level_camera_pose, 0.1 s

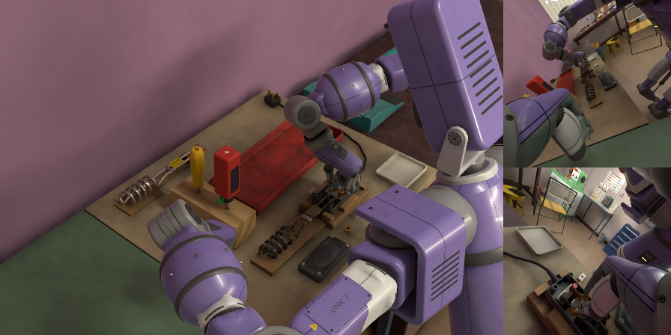R 231 1023 1150, 1 100 0, 92 -1 -40, 7, tips 16 31 123, 16 62 125, 7 45 62, -10 43 56. L -38 945 829, 0 100 0, -49 0 -87, 0, tips 21 -44 80, 17 -46 124, 6 -44 75, -10 -40 66. Base. Camera 1926, 1 64 77, 100 -2 0
R558756538501600500592499460007t500500500i500500500m500500500r500500500 L490736457500600500451500413000t500500500i500500500m500500500r500500500 B500500500

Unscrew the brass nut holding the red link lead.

R558756537500600499565499424009i499504502 Lt500500499i499499501m500500501r500500501
